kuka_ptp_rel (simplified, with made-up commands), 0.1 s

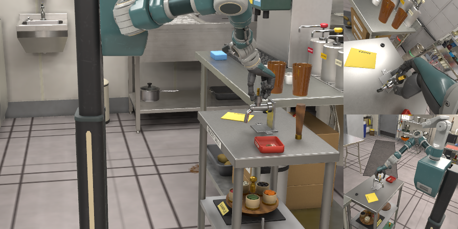R joints 109 31 -134 114 -133 33 -105, 507 -17 128, -1 -1 -100, 82 57 -1, 40, tips 15 20 124, 23 74 125, 7 74 125, -10 40 66, -22 40 59. Torso joints 780. Base. Camera 115 -1923 652, 4 95 -30, 100 -4 1

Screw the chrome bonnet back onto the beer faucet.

PTP_REL {A1 -0.03, A2 0.06, A3 0.12, A4 0.13, A5 -0.05, A6 0.26, A7 0.25}
GRIP(38.1)
SET_thumb({thumb_x -0.1, thumb_y 2.3, thumb_z 0.5})
SET_index({index_x 0.0, index_y -1.9, index_z 0.0})
SET_middle({middle_x 0.0, middle_y -2.4, middle_z 0.0})
